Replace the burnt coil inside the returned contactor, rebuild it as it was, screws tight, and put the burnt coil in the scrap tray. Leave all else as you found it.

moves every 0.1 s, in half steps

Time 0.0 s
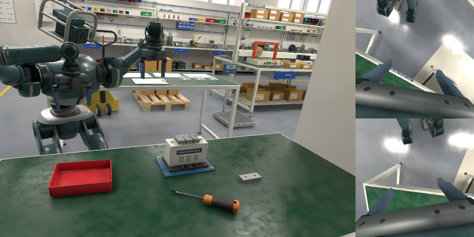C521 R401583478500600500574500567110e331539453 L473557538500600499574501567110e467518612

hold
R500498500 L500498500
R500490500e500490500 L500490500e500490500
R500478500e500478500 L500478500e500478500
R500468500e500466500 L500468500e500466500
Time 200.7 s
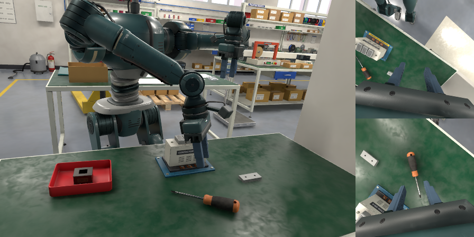C521 R523586395524597492468500405046e442501406 L553543496500600500575500566048e576509564

hold
hold
R500502500
hold
hold
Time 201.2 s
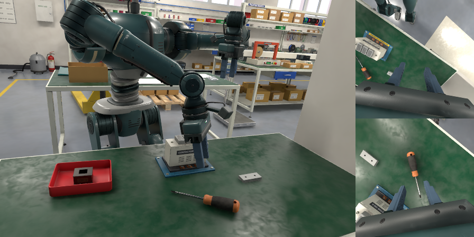C521 R523586395524597492468500405046e442501406 L553543496500600500575500566048e576509564

hold
hold
hold
hold
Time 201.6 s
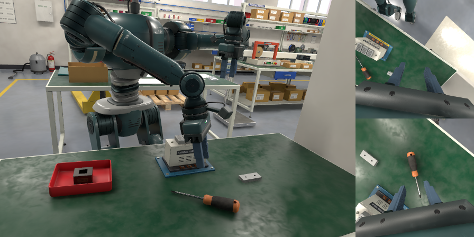C521 R523586395524597492468500405046e442501406 L553543496500600500575500566048e576509564

hold
hold
hold
hold
hold
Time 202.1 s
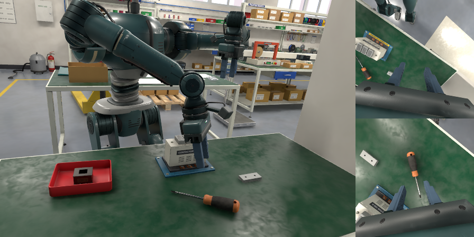C521 R523586395524597492468500405046e442501406 L553543496500600500575500566048e576509564

done
